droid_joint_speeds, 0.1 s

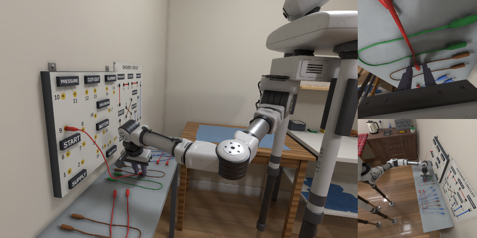R joints -55 68 84 88 -90 -88 74, 764 14 822, -10 -38 -92, 96 -27 1, 26. Torso joints 660. Base. Camera 618 771 1247, 0 -97 -24, -100 -1 6

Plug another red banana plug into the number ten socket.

[0.00, 0.00, 0.00, 0.00, 0.00, 0.00, -0.01, 0.97, 0.000, 0.000, 0.000, 0.00]
